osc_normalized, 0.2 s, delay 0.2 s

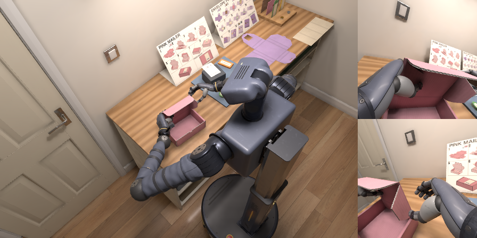R 512 -121 956, 12 81 -57, 96 5 27, 46, tips 15 16 125, 21 77 125, 4 77 125, -13 78 122, -27 80 109. L 524 49 960, 19 -87 -46, -96 -7 -27, 0, tips 16 -42 122, 20 -56 123, 3 -55 123, -12 -56 122, -27 -59 110. Base. Camera -248 535 2184, 48 -33 -82, -68 -73 -11

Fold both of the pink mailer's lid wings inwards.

[-0.032, 0.095, -0.008, 0.003, 0.024, -0.024, 0.04, 0.000, 0.000, 0.000, 0.000, 0.000, 0.000, 0.000, 0.000, 0.000, 0.000, 0.000, 0.000, 0.000, 0.000, 0.000, 0.000, 0.000, 0.000, 0.000, 0.000, 0.000, 1.00, 0.000, 0.000, 0.000, 0.000, 0.000, 0.000, 0.000, 0.004, -0.006, 0.000, 0.000, 0.000, 0.000, 0.000, 0.000, 0.000, 0.000, 0.000]
